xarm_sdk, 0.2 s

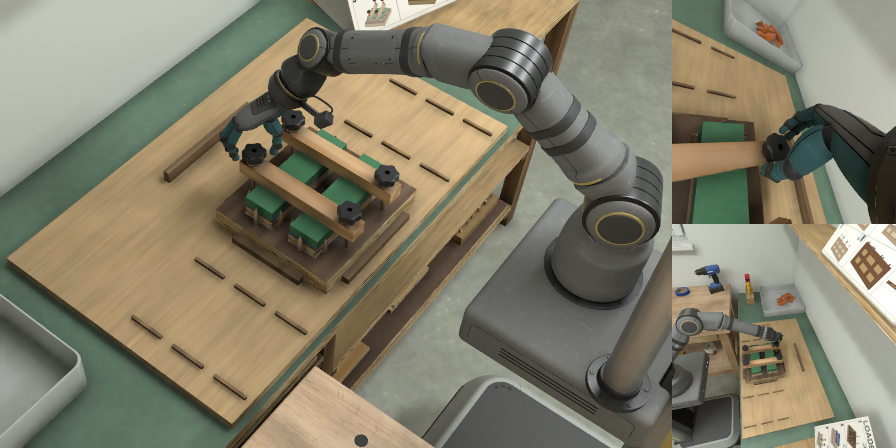R 595 155 146, 0 0 -100, 69 72 0, 48, tips 13 9 104, 18 70 105, 3 70 105. Base. Camera -111 1003 1326, 34 -53 -78, -80 -60 6
arm.set_servo_cartesian([594.8, 154.9, 145.5, -179.9, 0.3, 136.2])
arm.set_gripper_position(507)
arm.move_thumb(12.5, 9.0, 104.3)
arm.move_index(17.7, 69.8, 105.2)
arm.move_middle(3.1, 69.6, 105.0)
base.move(0.0, 0.0, 0.0)

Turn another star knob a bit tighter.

arm.set_servo_cartesian([594.8, 154.8, 145.3, -179.9, 0.3, 136.2])
arm.set_gripper_position(458)
arm.move_thumb(12.5, 12.5, 104.2)
arm.move_index(17.7, 66.3, 105.2)
arm.move_middle(3.0, 66.1, 105.0)
base.move(0.2, 0.1, 0.0)
